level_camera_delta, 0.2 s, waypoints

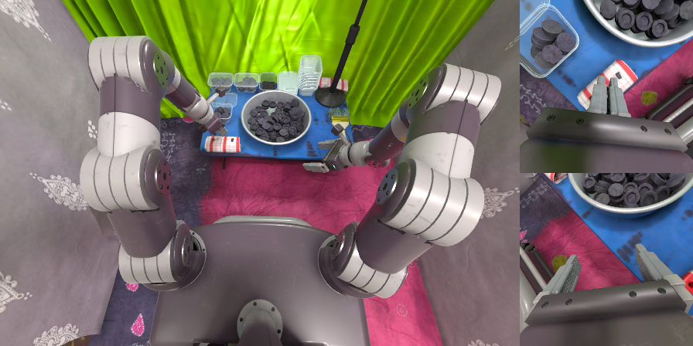R 193 679 413, -55 73 41, 58 -2 81, 94. L -136 662 509, 29 93 22, 61 0 -79, 8. Camera 739, 0 89 45, 100 0 0

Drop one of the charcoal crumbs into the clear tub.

R500500500500500500500 L500498499500500500498
